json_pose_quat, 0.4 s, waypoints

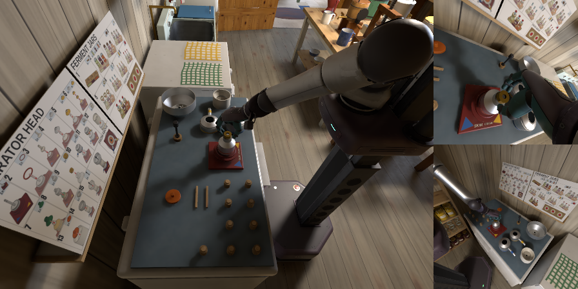R 485 -7 161, 3 -2 -100, 90 -44 4, 37, tips 15 21 124, 24 73 125, 6 73 125, -10 39 62, -22 40 56. Base. Camera 562 585 801, -4 -64 -77, -100 1 4
{"arm": {"position": [0.485, -0.007, 0.161], "rotation": [0.017, 0.848, 0.529, 0.009], "gripper": 0.037, "thumb": [0.015, 0.021, 0.124], "index": [0.024, 0.073, 0.125], "middle": [0.006, 0.073, 0.125], "ring": [-0.010, 0.039, 0.062], "little": [-0.022, 0.040, 0.056]}, "base": [0.000, 0.000, 0.000]}

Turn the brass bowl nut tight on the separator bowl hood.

{"arm": {"position": [0.486, -0.007, 0.160], "rotation": [0.022, 0.536, 0.844, -0.001], "gripper": 0.036, "thumb": [0.015, 0.022, 0.124], "index": [0.024, 0.072, 0.125], "ring": [-0.010, 0.039, 0.066], "little": [-0.022, 0.040, 0.059]}}
